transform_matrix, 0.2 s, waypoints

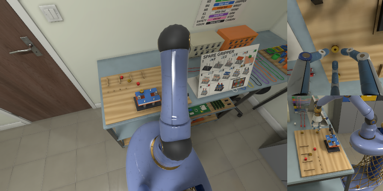R 487 -223 71, 0 0 -100, 64 76 0, 36, tips 0 -27 146, 23 13 146, -22 13 146. Base. Head -15 57. Camera 7 132 728, 52 -14 -84, -27 -96 0
matrix: -0.765 0.644 0.000 0.487 0.644 0.765 0.001 -0.223 0.000 0.001 -1.000 0.071; gripper: 0.036; thumb: 0.000 -0.027 0.146; index: 0.023 0.013 0.146; middle: -0.022 0.013 0.146
base: 0.000 0.000 0.000
head: -0.269 0.999

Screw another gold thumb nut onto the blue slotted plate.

matrix: -0.764 0.646 0.001 0.487 0.646 0.764 0.001 -0.223 0.000 0.001 -1.000 0.065; thumb: 0.000 -0.026 0.146; index: 0.022 0.013 0.146
